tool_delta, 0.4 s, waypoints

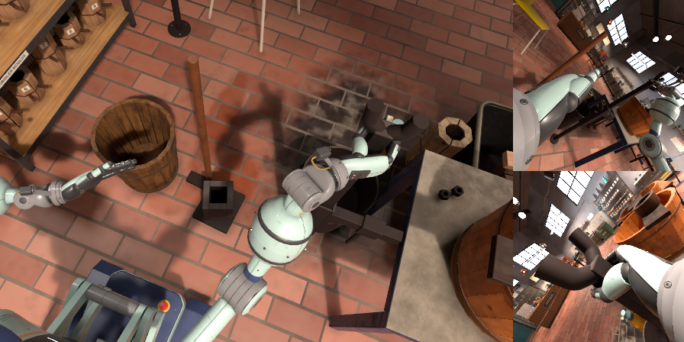R 297 633 372, 36 11 93, 93 2 -37, 17, tips 15 31 123, 21 64 124, 4 61 124, -12 70 122. L -308 920 311, 89 0 -45, -45 -3 -89, 28, tips 55 -104 75, 26 -140 101, 5 -154 102, -18 -145 97. Camera 1719, 6 92 39, 100 -7 0

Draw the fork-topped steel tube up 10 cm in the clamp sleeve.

R506499496500500500483t504530487i500480493m501493497r500494498 L500501500500500500501t500500500i501498497m500500500r500500500
